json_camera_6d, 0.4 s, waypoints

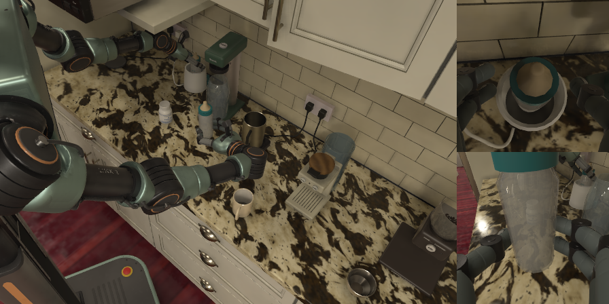R -68 -77 1157, -58 -45 68, 81 -41 42, 37, tips 0 -27 145, 12 27 147, -12 26 146. L -139 -375 1499, 51 13 85, 65 58 -49, 76, tips 0 47 146, 12 -46 146, -12 -46 147. Camera 1830, 5 -66 -75
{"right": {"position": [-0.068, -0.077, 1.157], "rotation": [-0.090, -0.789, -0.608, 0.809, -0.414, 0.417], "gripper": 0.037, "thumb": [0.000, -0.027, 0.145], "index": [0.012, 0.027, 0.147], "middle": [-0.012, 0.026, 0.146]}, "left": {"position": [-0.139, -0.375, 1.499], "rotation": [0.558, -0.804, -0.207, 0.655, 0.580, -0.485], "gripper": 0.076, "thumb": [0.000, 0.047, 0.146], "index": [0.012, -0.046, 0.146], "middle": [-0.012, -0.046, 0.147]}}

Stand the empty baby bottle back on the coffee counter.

{"right": {"position": [-0.068, -0.077, 1.157], "rotation": [-0.090, -0.788, -0.609, 0.809, -0.414, 0.417], "gripper": 0.022, "thumb": [0.000, -0.010, 0.140], "index": [0.012, 0.012, 0.143], "middle": [-0.012, 0.013, 0.143]}, "left": {"position": [-0.176, -0.378, 1.423], "rotation": [0.553, -0.792, -0.257, 0.628, 0.600, -0.496], "gripper": 0.077, "thumb": [0.000, 0.048, 0.145], "index": [0.012, -0.046, 0.146], "middle": [-0.012, -0.046, 0.147]}}
